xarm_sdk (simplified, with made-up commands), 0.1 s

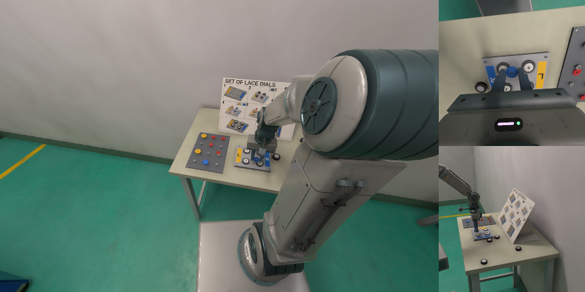R 396 -37 57, 0 1 -100, 23 97 1, 27. Base. Camera 2 147 582, 67 -3 -74, -4 -100 0
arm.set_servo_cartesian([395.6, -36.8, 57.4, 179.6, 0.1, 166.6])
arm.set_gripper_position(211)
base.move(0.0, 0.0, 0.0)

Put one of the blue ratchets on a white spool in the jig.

arm.set_servo_cartesian([396.0, -58.1, 49.4, 179.9, 0.2, 166.5])
arm.set_gripper_position(180)
